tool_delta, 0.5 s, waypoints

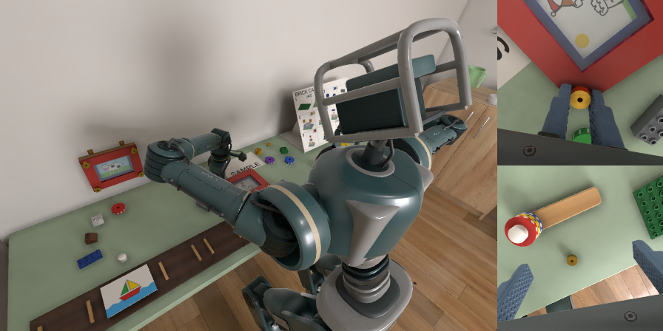R 449 590 880, 0 100 0, 95 0 31, 110. L -79 685 726, 0 100 1, -26 1 -96, 21. Base. Camera 726, 3 64 77, 100 -5 0

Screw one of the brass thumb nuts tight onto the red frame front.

R500500500 L501500500499500633488 B499500500
